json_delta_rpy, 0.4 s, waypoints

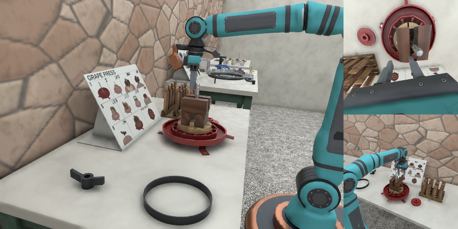R 583 -89 221, 1 0 -100, -3 100 0, 42. Base. Camera 465 961 418, 18 -94 -30, -98 -20 5

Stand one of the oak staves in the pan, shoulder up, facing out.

{"arm": {"position": {"x": 20.8, "y": -112.2, "z": -2.7}, "rotation": {"roll": -0.3, "pitch": 0.3, "yaw": 44.8}, "grip": 0.25}}
